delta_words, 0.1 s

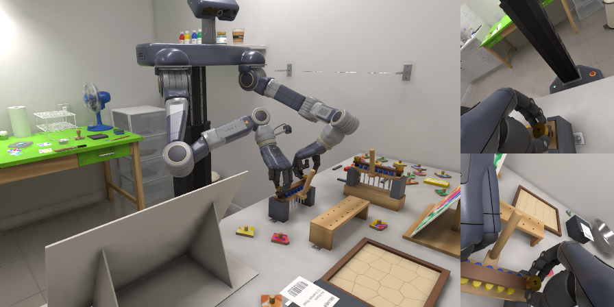R 162 397 908, 1 100 0, 45 0 -89, 17, tips 17 30 124, 24 62 126, 6 61 125, -10 42 56, -22 42 51. L 270 397 1011, 0 100 -1, 92 0 -40, 17, tips 17 -29 124, 24 -59 125, 6 -62 125, -10 -43 56, -22 -41 51. Base. Camera 509, 0 29 96, 100 1 0

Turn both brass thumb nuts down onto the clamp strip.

R left 1 down 1 tipaway 0 close 15t500513496i498493498m500492496r500500500l500500500 L left 1 near 2 tipaway 0 close 15t496488496i499506498m500507498r500501500l501501500 B500500500
